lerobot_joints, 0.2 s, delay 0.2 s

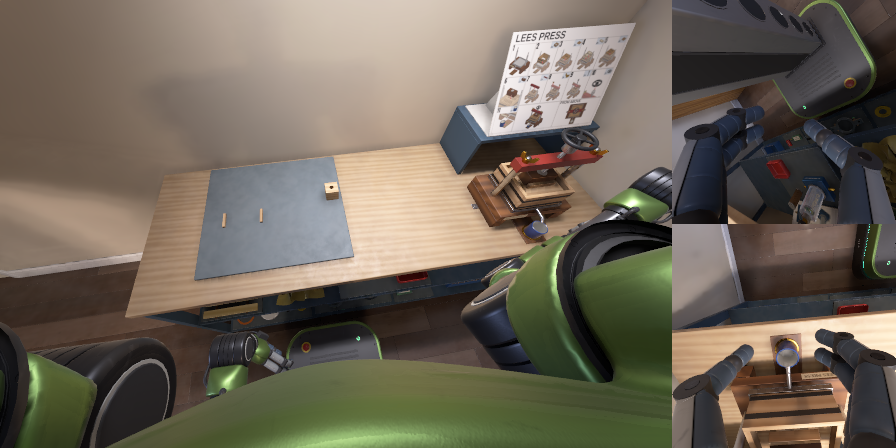R joints 67 34 90 -14 -86 -162, 291 -798 964, 0 1 -100, -1 100 1, 67, tips 0 -43 145, 12 42 146, -12 41 147. L joints -2 -53 135 -1 -74 -131, 109 153 758, -32 -47 -82, 60 57 -56, 44, tips 0 31 146, 12 -30 147, -12 -30 147. Torso joints 577. Base. Head -9 60. Camera 96 -12 1566, 49 -7 -87, -15 -99 0
{"right_j1.pos": 67.5, "right_j2.pos": 34.2, "right_j3.pos": 89.5, "right_j4.pos": -13.7, "right_j5.pos": -86.3, "right_j6.pos": -161.8, "right_grip.pos": 53, "right_thumb_x.pos": 0.0, "right_thumb_y.pos": -42.7, "right_thumb_z.pos": 145.1, "right_index_x.pos": 11.5, "right_index_y.pos": 41.9, "right_index_z.pos": 146.4, "right_middle_x.pos": -11.5, "right_middle_y.pos": 41.5, "right_middle_z.pos": 146.6, "left_j1.pos": -1.5, "left_j2.pos": -52.9, "left_j3.pos": 135.4, "left_j4.pos": -0.5, "left_j5.pos": -74.3, "left_j6.pos": -130.6, "left_grip.pos": 35, "left_thumb_x.pos": 0.0, "left_thumb_y.pos": 31.1, "left_thumb_z.pos": 145.8, "left_index_x.pos": 11.5, "left_index_y.pos": -29.7, "left_index_z.pos": 146.6, "left_middle_x.pos": -11.5, "left_middle_y.pos": -29.6, "left_middle_z.pos": 146.5, "t1.pos": 577.2, "forward.pos": 0.0, "left.pos": 0.0, "turn_left.pos": 0.0, "pan.pos": -8.5, "tilt.pos": 60.1}

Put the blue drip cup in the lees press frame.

{"right_j1.pos": 68.5, "right_j2.pos": 34.2, "right_j3.pos": 90.6, "right_j4.pos": -13.2, "right_j5.pos": -87.3, "right_j6.pos": -162.9, "right_grip.pos": 54, "right_thumb_x.pos": 0.0, "right_thumb_y.pos": -43.5, "right_thumb_z.pos": 145.1, "right_index_x.pos": 11.5, "right_index_y.pos": 42.2, "right_index_z.pos": 146.5, "right_middle_x.pos": -11.5, "right_middle_y.pos": 42.6, "right_middle_z.pos": 146.6, "left_j1.pos": -1.5, "left_j2.pos": -52.9, "left_j3.pos": 135.4, "left_j4.pos": -0.5, "left_j5.pos": -74.3, "left_j6.pos": -130.6, "left_grip.pos": 35, "left_thumb_x.pos": 0.0, "left_thumb_y.pos": 30.6, "left_thumb_z.pos": 145.9, "left_index_x.pos": 11.5, "left_index_y.pos": -30.1, "left_index_z.pos": 146.5, "left_middle_x.pos": -11.5, "left_middle_y.pos": -29.7, "left_middle_z.pos": 146.5, "t1.pos": 577.2, "forward.pos": 0.0, "left.pos": -0.1, "turn_left.pos": 0.0, "pan.pos": -8.5, "tilt.pos": 60.1}
